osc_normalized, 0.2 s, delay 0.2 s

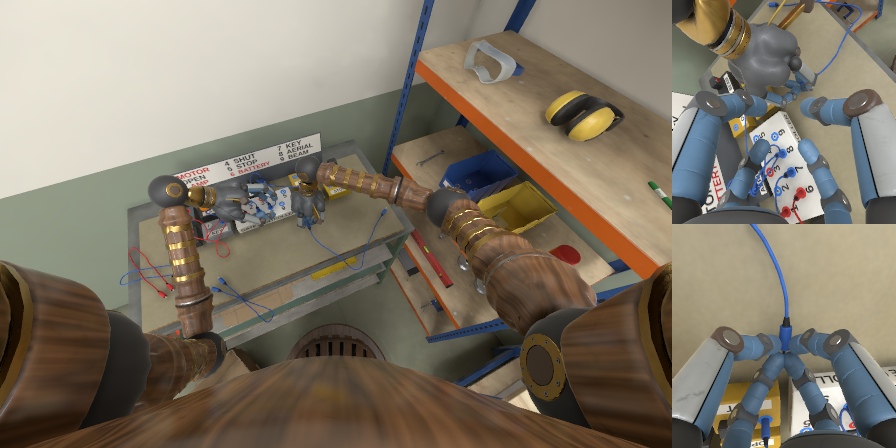R 603 118 78, -6 11 -99, 37 93 8, 7, tips 0 -17 177, 18 2 177, 0 9 173, -9 -1 173. L 558 235 247, 33 -62 -71, -88 -47 0, 58, tips 0 39 179, 39 0 179, 0 -39 179, -39 0 179. Base. Head 0 60. Camera 104 3 918, 50 0 -87, 0 -100 0

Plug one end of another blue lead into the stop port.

[0.005, -0.002, 0.084, 0.105, 0.244, -0.460, 1.00, 0.000, 0.000, 0.000, 0.000, 0.000, 0.000, 0.000, 0.000, 0.000, 0.000, 0.000, 0.000, 0.000, 0.000, 0.000, 0.000, 0.000, 0.000, 0.41, 0.000, 0.000, 0.000, 0.000, 0.000, 0.000, 0.000, 0.000, 0.000, 0.000, 0.000, 0.000, 0.000, 0.000, 0.000, 0.000, 0.000]
